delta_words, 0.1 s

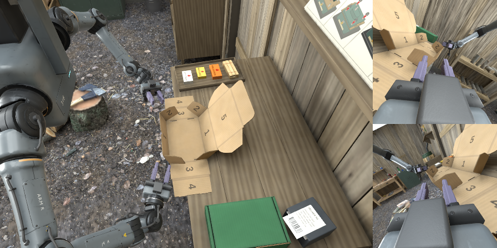R -133 907 552, 17 -7 98, 96 25 -14, 37. L -178 905 916, 40 -6 -92, -90 -25 -37, 37. Base. Camera 989, -3 76 65, 100 5 0

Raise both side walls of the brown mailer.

R left 5 down 19 near 16 tipaway 12 cw 13 tipleft 13 L left 8 down 18 away 15 tipnear 15 ccw 13 tipleft 9 B500500500
